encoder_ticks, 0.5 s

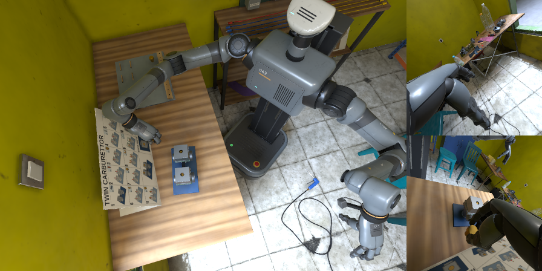R joints 53 55 -23 77 104 -105 -71, 592 -287 159, -1 -1 -100, -21 98 -1, 21, tips 17 27 123, 25 64 125, 6 63 125, -13 42 57. L joints -14 71 34 130 51 -104 64, 423 509 239, 1 0 -100, -64 -77 0, 96, tips 17 13 122, 29 -106 123, 6 -107 125, -18 -107 121. Torso joints 606. Base. Camera 710 148 1064, -27 -28 -92, -65 75 -3
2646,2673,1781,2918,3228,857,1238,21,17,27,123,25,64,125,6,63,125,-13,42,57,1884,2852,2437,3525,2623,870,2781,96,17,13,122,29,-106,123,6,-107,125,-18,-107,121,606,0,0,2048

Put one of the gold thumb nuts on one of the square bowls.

2819,2510,1661,2820,3230,835,1197,6,18,37,121,25,58,123,6,58,123,-13,41,58,1884,2852,2438,3526,2624,869,2780,96,17,13,122,29,-106,123,6,-107,125,-18,-107,121,605,0,0,2048
